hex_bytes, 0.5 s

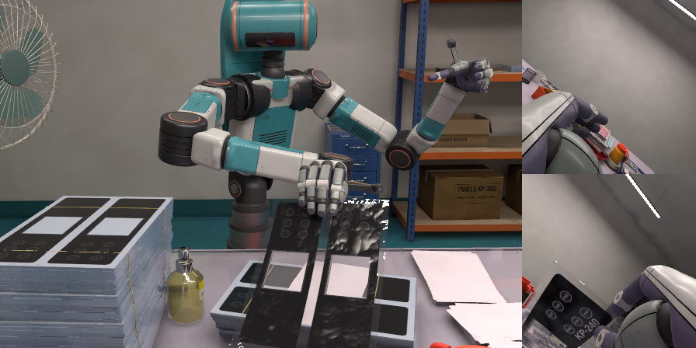R 104 277 806, -19 51 -84, -11 -86 -50, 0, tips 18 46 119, 21 59 122, 4 58 123, -13 57 120, -28 59 108. L 435 97 1232, -78 8 -62, -60 19 78, 93, tips 15 10 122, 21 -103 119, 4 -105 123, -13 -106 119, -28 -102 98. Camera 428, 0 25 97, 100 1 0

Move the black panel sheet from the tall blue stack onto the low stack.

8104D88CB9D37EE80FFFF800800800800800800800800800800800800800800800800800800800800800000800800800800800800800800800800800800800800800
